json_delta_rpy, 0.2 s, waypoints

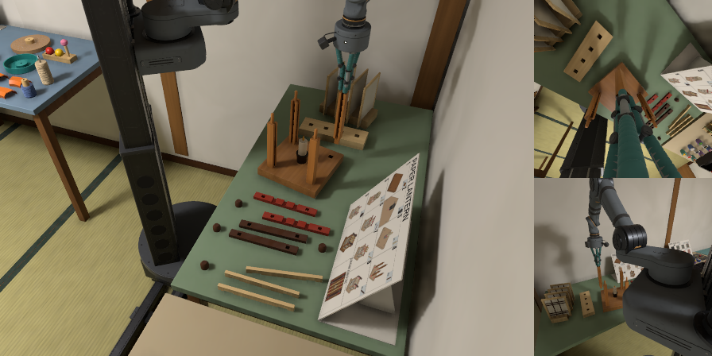R 560 -190 303, 1 0 -100, 73 -68 1, 8. Base. Camera 46 -1245 999, 18 70 -69, 97 -24 0

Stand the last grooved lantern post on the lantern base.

{"arm": {"position": {"x": -21.1, "y": -14.3, "z": -26.0}, "rotation": {"roll": 0.0, "pitch": 0.5, "yaw": -1.1}, "grip": 0.00}, "base": {"forward": -0.5, "left": -0.4, "turn_left": 0.0}}
